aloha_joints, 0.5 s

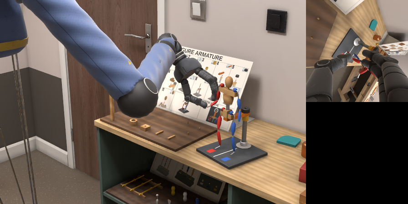R joints 27 33 -46 101 2 -110 89, 771 -344 179, 24 -63 -74, 47 -59 66, 27, tips 0 -26 176, 15 24 178, -15 25 178. Torso joints 921. Base. Camera -439 -1601 825, 56 75 -35, 80 -61 -1
[0.477, 0.581, -0.811, 1.765, 0.033, -1.925, 1.545, 0.18, 0.000, -0.026, 0.176, 0.015, 0.024, 0.178, -0.015, 0.025, 0.178, 0.921, 0.000, 0.000, 0.000]

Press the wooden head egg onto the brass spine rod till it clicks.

[0.445, 0.527, -0.681, 1.649, -0.009, -1.927, 1.315, 0.18, 0.000, -0.026, 0.176, 0.015, 0.024, 0.178, -0.015, 0.025, 0.178, 0.921, 0.000, 0.000, 0.000]
